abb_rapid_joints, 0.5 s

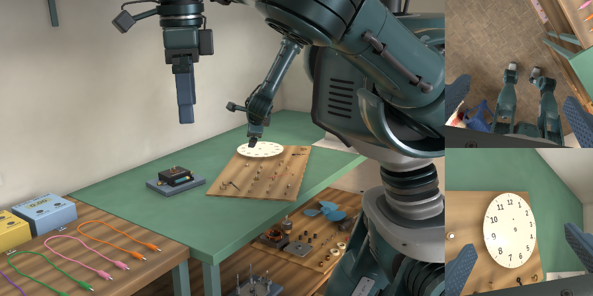R joints 4 108 -57 122 26 -75 67, 226 -633 137, 5 -82 -58, -15 -58 80, 104. L joints 126 38 -98 105 -59 97 -114, 392 141 410, 0 0 -100, 0 -100 0, 110. Torso joints 447. Base. Camera 352 837 571, -1 -95 -32, -100 3 -5
T_ROB_R: MoveAbsJ [4.1,108.0,-57.3,121.8,26.3,-74.9,66.9], vmax, fine, tool0;
T_ROB_R: g_MoveTo 104.3;
T_ROB_L: MoveAbsJ [126.5,38.2,-98.3,104.7,-58.7,97.0,-113.7], vmax, fine, tool0;
T_ROB_L: g_MoveTo 110.0;
Set_torso [446.7];
Set_base [0.0,0.0,0.0];

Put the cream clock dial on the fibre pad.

T_ROB_R: MoveAbsJ [-3.9,96.3,-62.6,114.8,8.3,-87.4,67.4], vmax, fine, tool0;
T_ROB_L: MoveAbsJ [126.5,38.3,-98.3,104.8,-58.8,96.9,-113.7], vmax, fine, tool0;
